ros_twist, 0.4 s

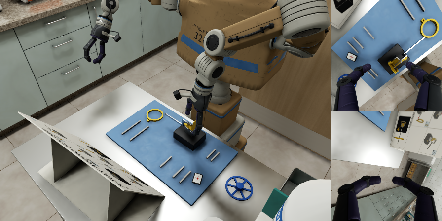R 436 -348 217, 65 14 -75, 70 28 66, 22, tips 0 -20 130, 0 19 131. L 360 106 134, 11 -11 -99, -62 -79 2, 81, tips 0 53 146, 0 -44 145. Base. Camera 864 452 768, -53 -49 -69, -68 74 0

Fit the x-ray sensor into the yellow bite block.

right_twist: {linear: {x: 0.000, y: 0.000, z: 0.000}, angular: {x: 0.00, y: 0.00, z: 0.00}}
right_gripper: {position: 0.022}
right_thumb: {thumb_x: 0.000, thumb_y: 0.000, thumb_z: 0.000}
right_index: {index_x: 0.000, index_y: 0.000, index_z: 0.000}
left_twist: {linear: {x: 0.047, y: 0.071, z: -0.038}, angular: {x: -0.38, y: 0.18, z: 1.61}}
left_gripper: {position: 0.057}
left_thumb: {thumb_x: 0.000, thumb_y: -0.027, thumb_z: -0.016}
left_index: {index_x: 0.000, index_y: 0.018, index_z: -0.022}
cmd_vel: {linear: {x: 0.000, y: 0.000}, angular: {z: 0.000}}
